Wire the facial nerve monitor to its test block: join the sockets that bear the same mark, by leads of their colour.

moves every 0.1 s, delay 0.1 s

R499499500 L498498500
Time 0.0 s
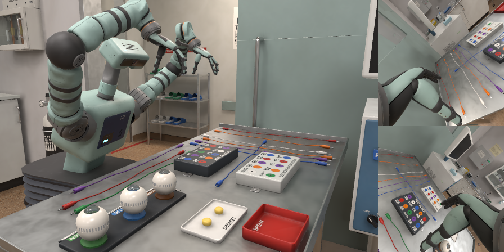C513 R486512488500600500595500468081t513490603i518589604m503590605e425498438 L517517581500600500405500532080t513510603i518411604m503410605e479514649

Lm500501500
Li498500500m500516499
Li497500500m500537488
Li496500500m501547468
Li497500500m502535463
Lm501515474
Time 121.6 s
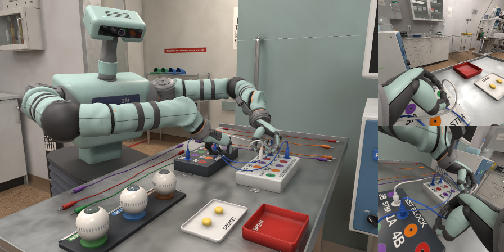C513 R524574463506587549599500488000t515531591i516542591m505537562e432537410 L551568445456572447423499563001t515470591i515451592m506462553e549532557

R498499503t500505500
R498499505t500505499
R497498508t500505499
R497499510t500505499
R497499510t501506499i500497498
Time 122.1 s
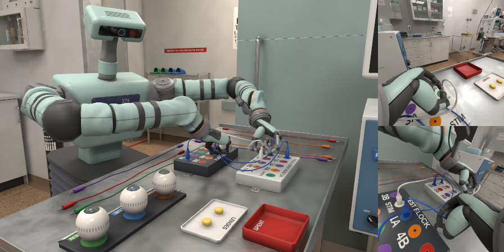C513 R524575466506587549599500488000t514534592i517542592m505537562e433536411 L551568445456572447423499563001t515470591i515451592m506462553e549532557

R497499509t501506499
R497499507t501504497
R498498504t502507495i501493495m500500498
R498498502t503511493i503489493m500500497
Ri501489492
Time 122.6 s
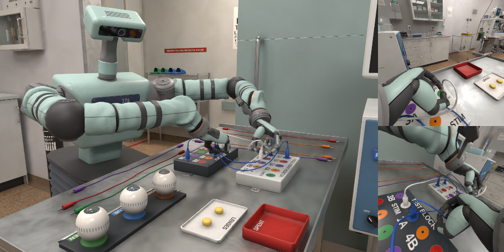C513 R524575469506587549599500488000t513536591i518542592m505537560e434536412 L551568445456572447423499563001t515470591i515451592m506462553e549532557

Rm500500497
hold
Rt504510494m500500497
hold
Rm500500497
hold
Rm500500498
Rm500501498
hold
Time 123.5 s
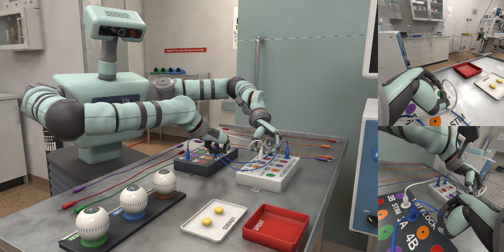C513 R523575469506587549599500488000t513536591i517542592m505538553e434536412 L551568445456572447423499563001t515470591i515451592m506462553e549532557

hold
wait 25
R498495501
R498491502
R498488502
R497486503
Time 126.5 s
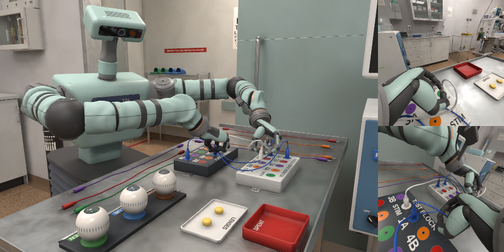C513 R523573469506587550599500488000t513536591i517542592m505538553e434534412 L551568445456572447423499563001t515470591i515451592m506462553e549532557

R497486503
R497487502
R498490502
R498493501
R498495501
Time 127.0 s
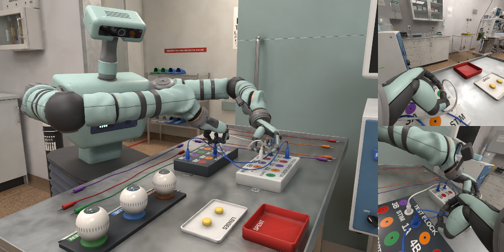C513 R523567471506587549599500488000t513536591i517542592m505538553e434531412 L551568445456572447423499563001t515470591i515451592m506462553e549532557

hold
hold
hold
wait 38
L495499500
L492501500501500500500
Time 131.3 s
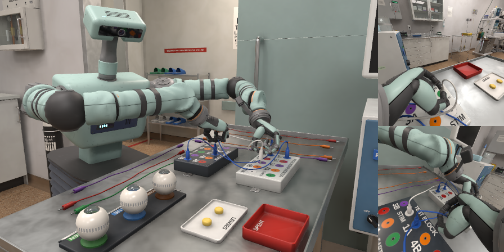C513 R523566471506587550599500488000t513536591i517542592m505538553e434531412 L551568445456572447423499563001t515470591i515451592m506462553e549532557

L488503499
L486504499
L489505499
L492505499
L495505500
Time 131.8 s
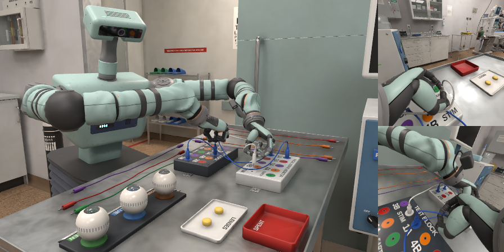C513 R523566471506587550599500488000t513536591i517542592m505538553e434531412 L546571444456573447423499563001t515470591i515451592m506462553e549533557

L497505500
L498505500
L499504500
hold
hold
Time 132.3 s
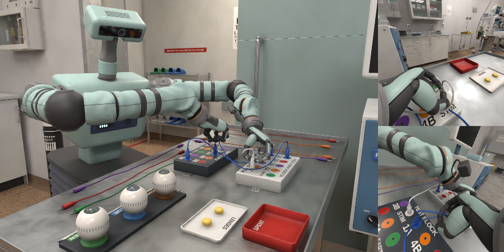C513 R523566471506587549599500488000t513536591i517542592m505538553e434531412 L545574444456573447423499563001t515470591i515451592m506462553e549535556

hold
hold
L497501500
L496502500t504476482i505522483
Lt504475481i505523482
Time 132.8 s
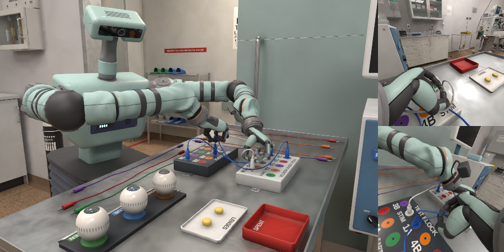C513 R523566471506587549599500488000t513536591i517542592m505538553e434531412 L545574444456573447423499563001t515470591i516451592m506462553e549535556

hold
hold
L498502500
L498504500
L498505500
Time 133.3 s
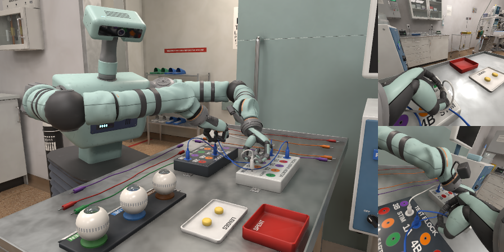C513 R523566471506587550599500488000t513536591i517542592m505538553e434531412 L545575444456573447423499563001t515470591i516451592m506462553e549536556

L498505501
L498506500
L498507500
L498507500
L498506500
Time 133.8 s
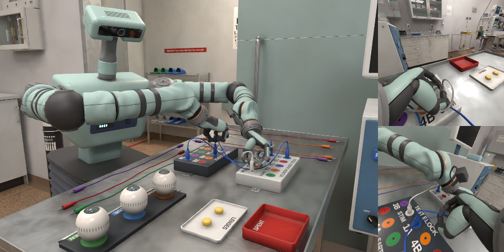C513 R523566471506587550599500488000t513536591i517542592m505538553e434531412 L545577444456573447423499563001t515469591i516450592m506462553e549537556

L498504500
hold
hold
hold
hold
hold
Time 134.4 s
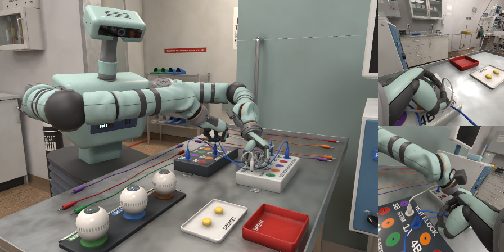C513 R523566471506587549599500488000t513536591i517542592m505538553e434531412 L545577444456573447423499563001t516469590i516450592m506462553e549537556

hold
hold
hold
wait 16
R495499500
R491499500t505516489i503485488m500500501
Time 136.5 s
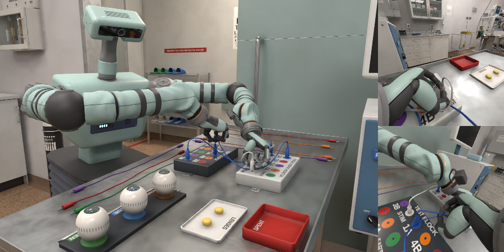C513 R522566471506587549599500488000t513536591i517542592m505538553e433531412 L545577444456573447423499563001t516469590i516450592m506462553e549537556

R489499501t507523481i505479480 L498503500
R490499501t507524479i505478477
R493499501i506478477m500500499 L498504500
hold
Ri506478478
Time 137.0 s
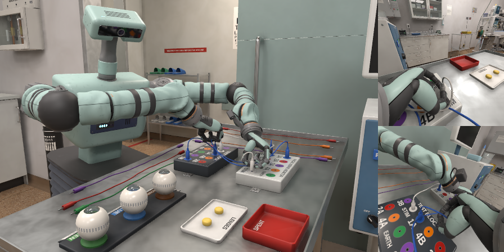C513 R518566471506587549599500488000t512537591i516542592m505538553e431531410 L545578444456572447423499563001t516469590i516450592m506462553e549537556

hold
hold
hold
Rt509523481 L497504499
Rt509517487i503489490 L497506499
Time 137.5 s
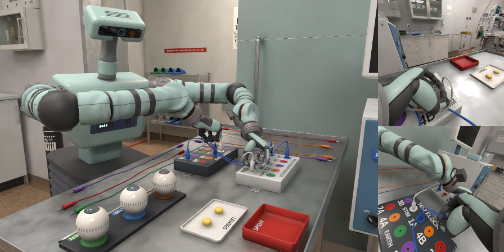C513 R518566471506587549599500488000t510544585i518531583m505538553e431531410 L545578444456573447423499563001t516469590i516450592m506462553e549538556

R499498499t509514490i501493496
Rt508512491i499499504
Ri500499503
Ri501499500
Ri501498497
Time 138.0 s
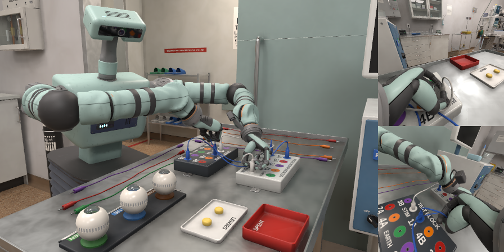C513 R519566471506587549599500488000t511551584i520524580m505538553e431531410 L545578444456573447423499563001t516469590i516450592m506462553e549538556

L497502499t503477483i505523482m500500501
Ri501498498 L497500499t501486491i503514490m500501504
Lt499500499i500502498m500502506
Ri500499500 L497500500t499506501i499496499m500502507
L498498501t499507501i499495500m500500506
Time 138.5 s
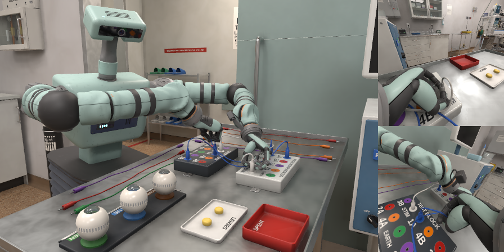C513 R519566471506587550599500488000t511552584i520523579m505538553e431531410 L544579444456573447423499563001t515471590i515449591m506464558e549538556

L500494503t499507500i499495500
Ri501499499 L503487505t500503500i500498500
L505481508t500501500
R499500500 L506475510i500499500
R501502499 L507469510
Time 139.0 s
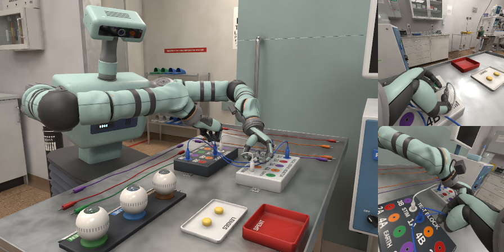C513 R519566471506587549599500488000t511552584i520523579m505538553e431531410 L547571447456573447423499563010t514476591i515445591m506463562e549533560

R503504498 L506467509
R504506498 L505469508
R505506498 L503474506
R503504498 L501481504
R501502499t508508491i500501501m500500501 L500488502
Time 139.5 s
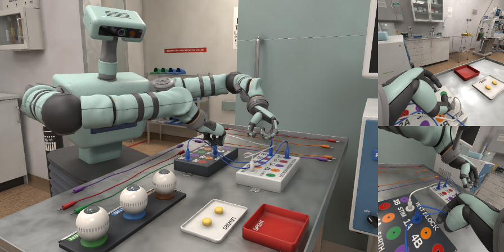C513 R522570470506587550599500488000t511552584i520523579m505538552e432533411 L550556451456573447423499563010t514477591i515444591m506463562e548526564

Rt504497500i497514509m500500503 L499494500
R499499500t503476506i495528513m500497506 L499497500
Rt503467507i494535513m500499508
Rt504465504i494532511m500500507
Rt505478500i496523505
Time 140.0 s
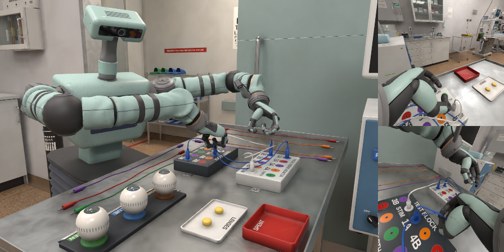C513 R522570470506587550599500488009t512523591i515553591m505536560e433533411 L551556451456573447423499563010t514477591i515444591m506463562e548525564

Rt502492499m500500502
hold
R498496499t500501500
R498492497
R498487495
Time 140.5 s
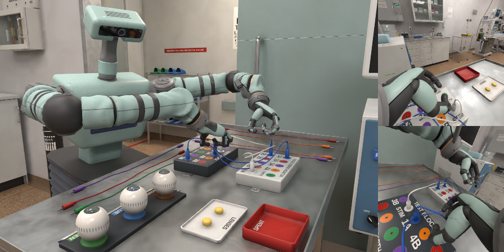C513 R522569469506587549599500488021t514516590i514562591m505537562e432532411 L551556451456573447423499563010t514477591i515444591m506463562e548525564

R498481493
R497477492
R497475491
R498475492
R498479494
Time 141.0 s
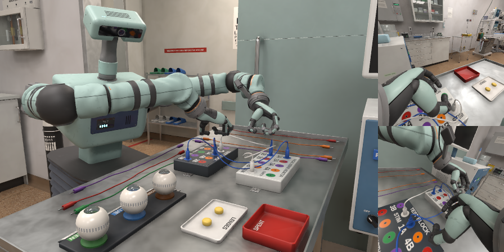C513 R521557465506587549599500488021t514516590i514562591m505537562e430526410 L550556451456573447423499563010t514477591i515444591m506463562e548525564

R498483495
R498487496
R498491498
hold
hold
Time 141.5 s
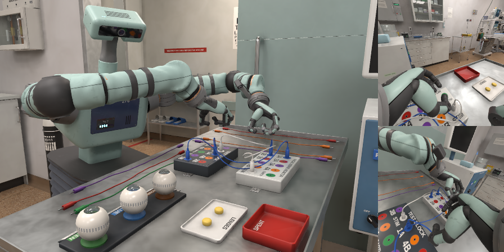C513 R521552463506587549599500488021t514516590i514562591m505537562e429523410 L550556451456573447423499563010t514477591i515444591m506463562e548525564

hold
hold
hold
L497498499
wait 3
L502498502502503498500
L506498504504506496500
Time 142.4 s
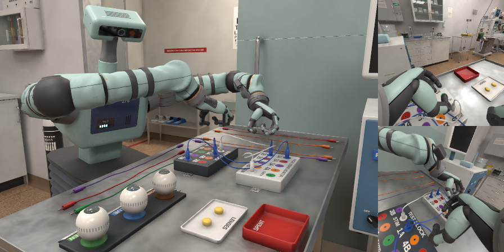C513 R521552463506587549599500488021t514516590i514562591m505537562e429523410 L550556451456573448423499564010t514477591i515444591m506463562e548525563

L509498506506508494500
L512498508507510493500
L514497510508512492500
L515498510508514491500
L516498510507514490500
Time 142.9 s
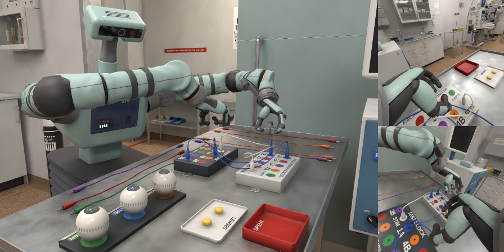C513 R521552463506587549599500488021t514516590i514562591m505537562e429523410 L558556456457584466437499577010t514477591i515444591m506463562e548525561

L516498511507513489500
L516498512507513488500
L517497512506514488500
L517497511506514488500
L516498511505513488500e501498491
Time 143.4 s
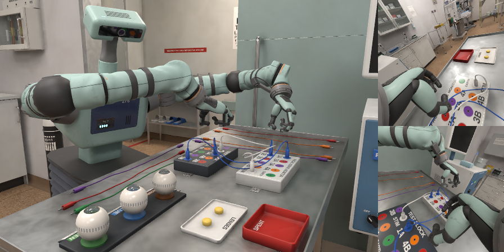C513 R521552463506587549599500488021t514516590i514562591m505537562e429523410 L568556463470595487459500591010t514477591i515444591m506463562e548526558

L517498512504513488500
L517498513504513488500
L517497513503514487500
L517498514502514487500
L518498515502513487500
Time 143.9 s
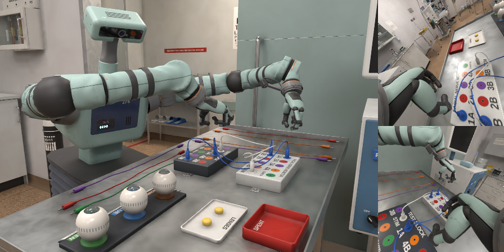C513 R521552463506587549599500488021t514516590i514562591m505537562e429523410 L579556470491600499484500599010t514477591i515444591m506463562e548526558

L519499515501513487500
L518499514500513487500
L518499514500513487500
L518500515500513487500
L518502515499514487500
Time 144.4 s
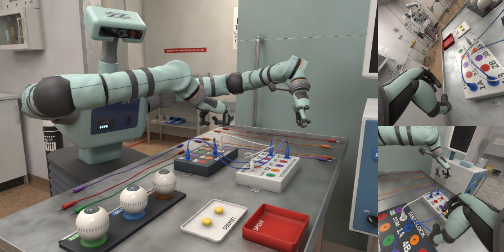C513 R521552463506587550599500488021t514516590i514562591m505537562e429523410 L592556478517598498512500599010t514477591i515444591m506463562e548528560

L519505516498514487500
L519508516497513487500
L519510516496513488500
L518513515496513488500
L518519515496513488500
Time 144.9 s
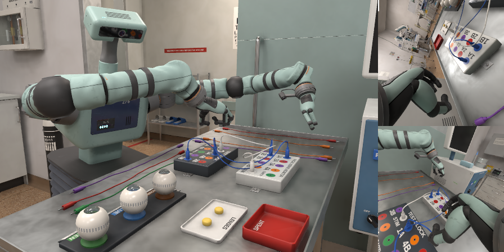C513 R521552463506587549599500488021t514516590i514562591m505537562e429523410 L604562486538591484538500593010t514477591i515444591m506463562e548534565

L518523515495513488500e500516502
L516526514495512490500
L512525511496509492500
L507521507497506494500
L504514505498504496500
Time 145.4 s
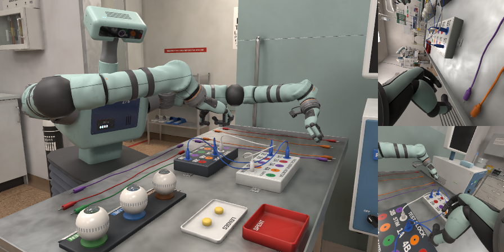C513 R521552463506587549599500488021t514516590i514562591m505537562e429523410 L613575492547583469554500584010t514477591i515444591m506463562e548543566

L501507502
hold
hold
hold
hold
L499501500498500497500
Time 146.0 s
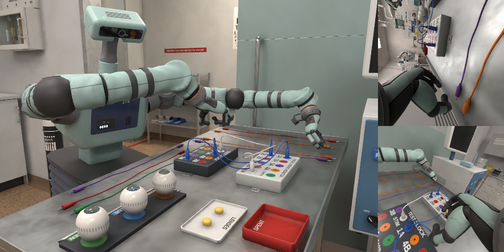C513 R521552463506587549599500488021t514516590i514562591m505537562e429523410 L614578493548581467556500583010t514477591i515444591m506463562e548544566

L499505500497499495500
L499509500495498492500
L499513500494498490500
L500515501494498491500
L500515500495498493500
